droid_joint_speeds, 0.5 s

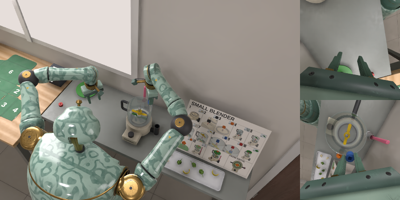R joints 128 20 -100 76 -105 117 -109, 553 -105 241, 1 0 -100, 83 56 0, 24. L joints 120 46 -105 106 134 -102 144, 497 217 123, 0 -1 -100, -81 58 -1, 48. Torso joints 252. Base. Camera -243 -409 1318, 58 22 -78, 42 -91 5

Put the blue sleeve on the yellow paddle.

[-0.01, -0.10, 0.11, 0.15, 0.02, -0.02, 0.41, 1.00, 0.00, 0.00, 0.00, 0.00, 0.00, 0.00, 0.00, 0.56, 0.000, 0.000, 0.000, 0.000]
